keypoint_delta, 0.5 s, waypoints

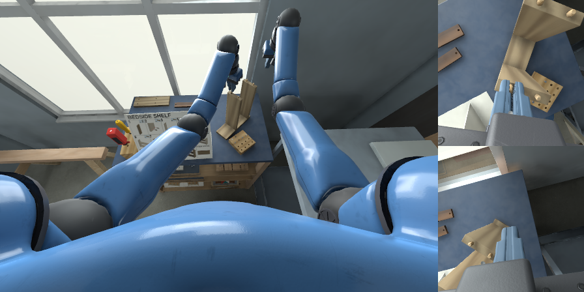R 245 455 711, 1 93 37, 100 0 -2, 0. L 67 510 606, 15 96 22, 83 0 -56, 6. Base. Head -2 62. Camera 1677, 0 88 47, 100 0 0

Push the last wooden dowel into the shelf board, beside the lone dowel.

R501502504495501499504501499 L500501504495501501505501494 B500500500
